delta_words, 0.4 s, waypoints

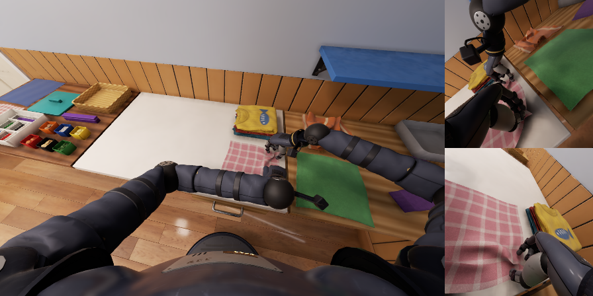R 231 561 383, 3 100 -4, -68 5 73, 19, tips 15 23 124, 15 70 125, 6 44 75, -10 40 66, -21 39 59. L 197 533 219, 8 100 1, -35 4 -94, 0, tips 17 -44 122, 24 -56 125, 6 -51 123, -11 -43 56, -22 -42 51. Base. Head 0 53. Camera 1377, 0 80 60, 100 0 0

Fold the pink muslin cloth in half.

R down 2 close 19t501521495i502480494m500500497r500500497l500500497 L open 1t501486494i498510497m500506497r500500500l500500500
